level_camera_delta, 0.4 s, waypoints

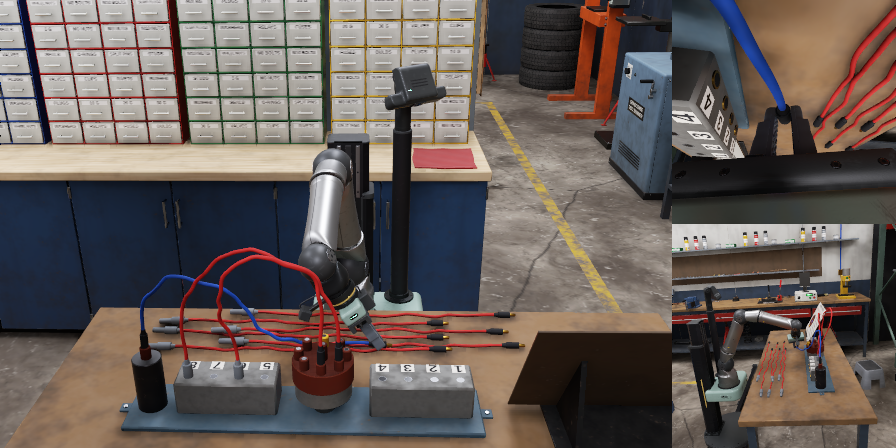R 74 833 1267, 54 84 1, -14 8 99, 14. Base. Camera 917, -1 41 91, 100 2 0

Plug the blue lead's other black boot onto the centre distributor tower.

R468451514484458544486 B500500500
